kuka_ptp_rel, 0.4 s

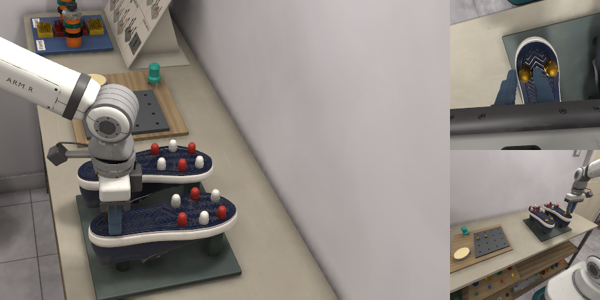R joints 21 -5 117 0 68 166, 396 -130 938, 0 0 -100, 13 99 0, 23. Torso joints 294. Base. Camera 281 -868 1663, 30 74 -60, 95 -31 10

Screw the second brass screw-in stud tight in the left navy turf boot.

PTP_REL {A1 -0.14, A2 -0.07, A3 0.07, A4 -0.01, A5 -0.07, A6 -14.32}
GRIP(25.6)
